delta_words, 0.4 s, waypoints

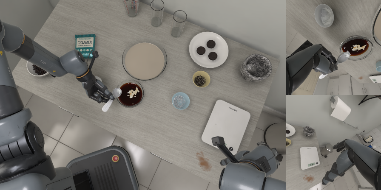R 275 647 -17, 0 100 0, 95 0 32, 96, tips 17 -13 122, 29 106 123, 6 107 125, -18 107 121. L -151 922 214, 81 23 -54, 39 -90 21, 0, tips 17 -40 124, 24 -55 125, 6 -53 123, -14 -43 57. Camera 1053, -1 97 24, 100 1 0

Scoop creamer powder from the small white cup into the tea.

L right 39 up 6 near 8 tipnear 8 ccw 11 tipleft 9t502488495i500506497m500506497r500500500
